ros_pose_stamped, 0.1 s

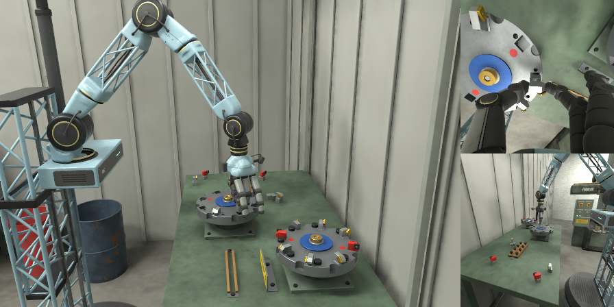R 667 -108 1010, 0 -1 -100, 42 -91 0, 26, tips 0 -26 175, 30 98 175, 0 24 177, -30 95 176. Base. Camera 631 -1371 1595, 0 95 -31, 100 -1 -3
pose: {position: {x: 0.6675, y: -0.1077, z: 1.0103}, orientation: {x: 0.977, y: 0.215, z: -0.001, w: 0.003}}
gripper: {position: 0.0263}
thumb: {thumb_x: 0.0000, thumb_y: -0.0259, thumb_z: 0.1752}
index: {index_x: 0.0303, index_y: 0.0978, index_z: 0.1754}
middle: {middle_x: 0.0000, middle_y: 0.0237, middle_z: 0.1772}
ring: {ring_x: -0.0303, ring_y: 0.0948, ring_z: 0.1762}
base: {forward: 0.0000, left: 0.0000, turn_left: 0.000}

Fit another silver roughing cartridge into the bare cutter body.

pose: {position: {x: 0.6681, y: -0.1070, z: 1.0056}, orientation: {x: 0.976, y: 0.218, z: -0.004, w: 0.003}}
gripper: {position: 0.0117}
thumb: {thumb_x: 0.0000, thumb_y: -0.0032, thumb_z: 0.1663}
index: {index_x: 0.0303, index_y: 0.0974, index_z: 0.1756}
middle: {middle_x: 0.0000, middle_y: -0.0099, middle_z: 0.1620}
ring: {ring_x: -0.0303, ring_y: 0.0942, ring_z: 0.1758}
